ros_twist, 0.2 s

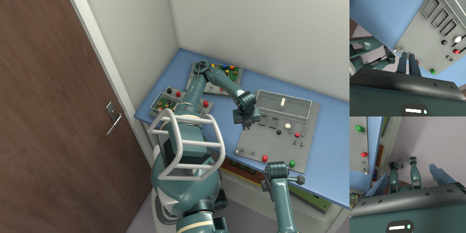R 334 -113 1102, 0 0 -100, 0 -100 0, 110. L 329 243 1007, 0 -1 -100, 99 -12 0, 9. Base. Camera 93 -585 2477, -4 55 -84, 98 -15 -15

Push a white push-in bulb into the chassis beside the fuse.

right_twist: {linear: {x: 0.000, y: 0.000, z: 0.000}, angular: {x: 0.00, y: 0.00, z: 0.00}}
right_gripper: {position: 0.110}
left_twist: {linear: {x: -0.065, y: 0.228, z: 0.002}, angular: {x: 0.00, y: 0.00, z: 0.00}}
left_gripper: {position: 0.000}
cmd_vel: {linear: {x: 0.000, y: 0.000}, angular: {z: 0.00}}
